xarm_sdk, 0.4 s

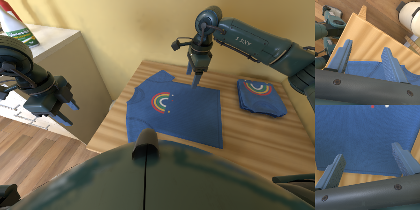R 492 -176 941, 0 1 -100, 100 -1 0, 81. L 342 269 935, 0 0 -100, 100 -1 0, 52. Base. Head -4 52. Camera 104 -4 1268, 61 -4 -79, -7 -100 0
right.set_servo_cartesian([492.0, -176.0, 940.7, 180.0, -0.5, 89.3])
right.set_gripper_position(626)
left.set_servo_cartesian([342.4, 268.8, 934.7, 179.8, 0.1, 89.6])
left.set_gripper_position(399)
base.move(0.0, 0.0, 0.0)
head.move(-3.9, 52.0)

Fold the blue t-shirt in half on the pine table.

right.set_servo_cartesian([492.1, -176.6, 940.4, 180.0, -0.5, 89.3])
left.set_servo_cartesian([342.5, 268.2, 934.9, 179.8, 0.1, 89.6])
base.move(0.0, 0.0, -9.6)
head.move(-4.0, 52.0)
